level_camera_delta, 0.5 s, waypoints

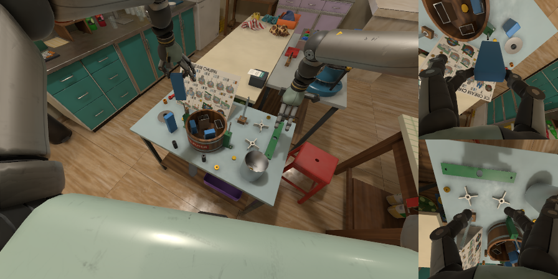R 352 491 481, 0 100 1, -33 1 -95, 60, tips 0 -40 145, 23 101 131, 0 38 146, -23 101 131. L -147 362 596, 2 98 19, -100 2 1, 49, tips 0 37 145, 23 -79 145, 0 -30 146, -23 -77 145. Base. Camera 735, 0 83 56, 100 0 0

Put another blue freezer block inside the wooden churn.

R501500500500500500501t500499500i500503497m500501500r500502498 L600509498500480500485t500476494i500500500m500534487r500500500
